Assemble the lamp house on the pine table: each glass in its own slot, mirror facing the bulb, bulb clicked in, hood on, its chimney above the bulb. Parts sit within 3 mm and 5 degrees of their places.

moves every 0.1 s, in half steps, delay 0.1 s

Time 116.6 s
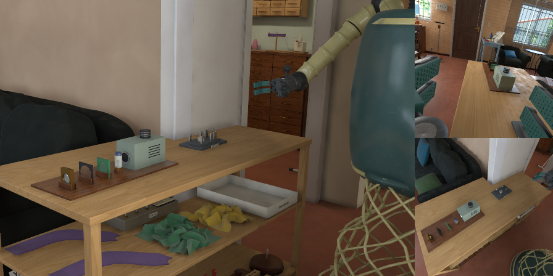C513 R560556716433507426427510567112e685467762

hold
R500500500 B501500504
B505500515
B509500529
R492502499 B513501542
B517501554
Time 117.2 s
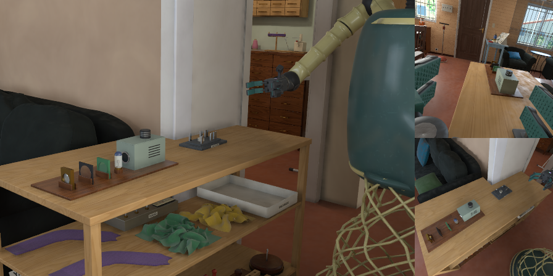C513 R547556710439506421421510561112e668467766

R497500496 B521501562
B523501568
R498500498 B524502573
B523502573
B522501568
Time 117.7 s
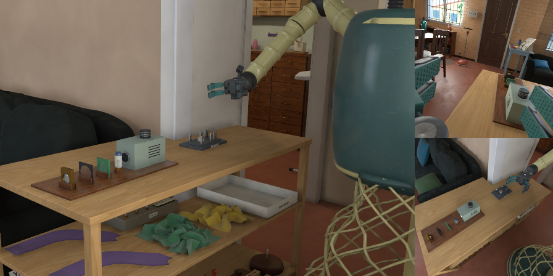C513 R513556686460506409409510541112e623467769

B521501562
B518501555
B514501544
B510500531
R504496500 B506500516
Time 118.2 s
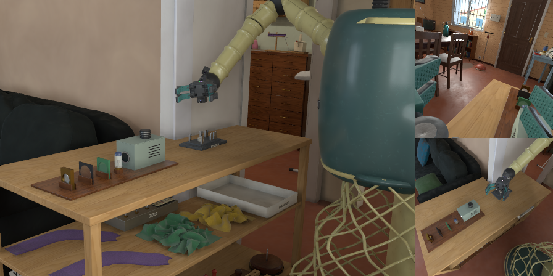C513 R488556659480507402403510521112e573467762

R505498505
hold
hold
hold
hold
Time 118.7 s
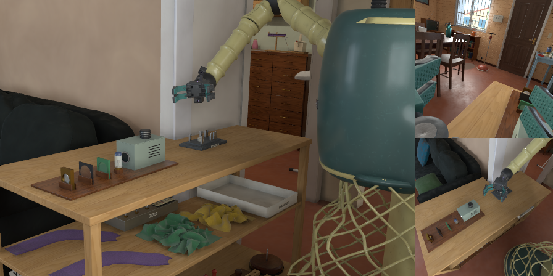C513 R487556658480507402403510520112e571467761

hold
hold
R496500498
R488502497502502498500
R478506495507506495500
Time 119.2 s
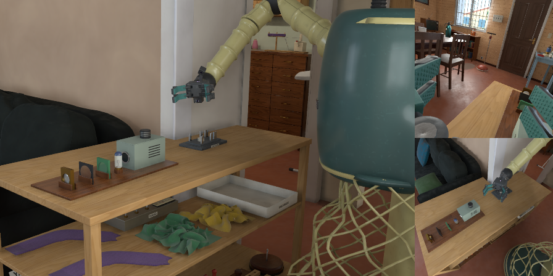C513 R486556658480507402403510520112e571467761

R468510494509508491500
R459514491509510489500e480490483
R449516492511514489500e476492481
R438518493516516488500e473486473
R431520490516520484500e468482466
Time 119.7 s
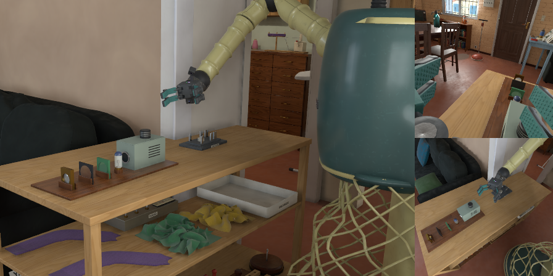C513 R475559656472518406406516531112e566465757

R425522487518522482500e462482461
R419522486519526480500e459480457
R413522488519528480500e458480451
R411522487521532478500e454480444
R409522485521534478500e453480440
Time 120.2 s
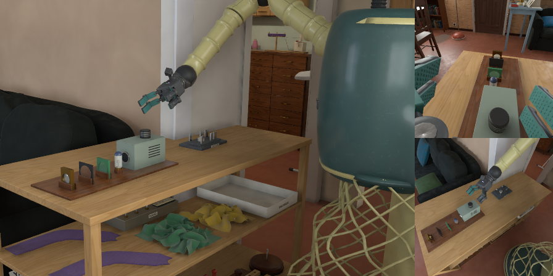C513 R453566653458539418419526553112e555460745

R412520481519536478500e451484438
R414522480519540478500e452488434
R418518478519540478500e452490432
R422516475517542480500e452492430
R429514471517544480500e454494428
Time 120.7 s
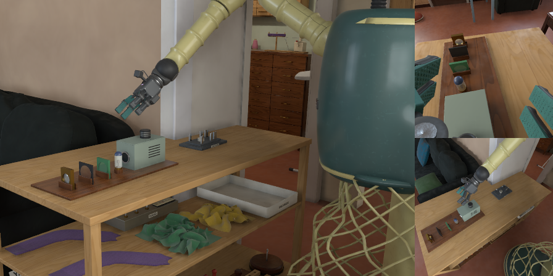C513 R428573647444563446453529583112e538454721

R440514467515542480500e456500430
R446510463514544482500e458506431
R454510460512544481500
R463510457512544483500e463508425
R475508453512542485500e466502417
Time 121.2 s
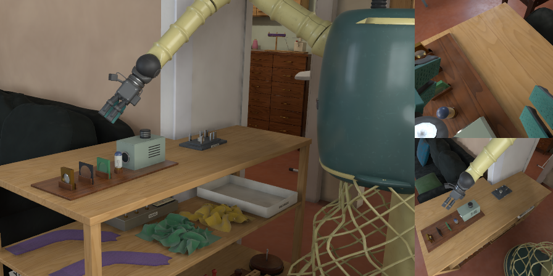C513 R415576638442577475490524597112e529454705

R486508450510540485500e468502414
R492506449510538487500e472504416
R500508448510536487500e476506419
R508508449509534489500e479506423
R514506447509530489500e483508427
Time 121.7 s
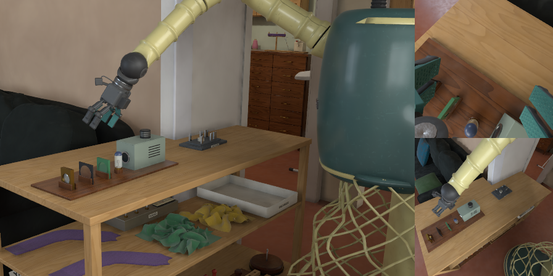C513 R413579625449586502528514595112e520456683

R518506452509528491500e486510434
R520506454507524491500
R519504460505522493500
R518504464505520493500
R518502468505516495500
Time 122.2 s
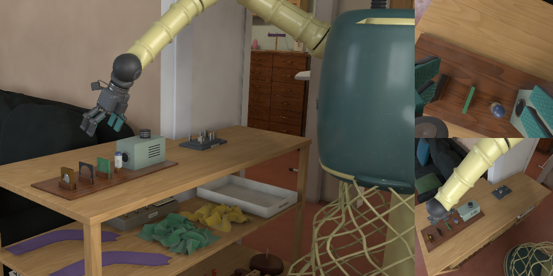C513 R418581612459589519551505586112e517458667

R515502474504512497500
R512502481504508497500e494508481
R507500489502504498500
R502500496
hold
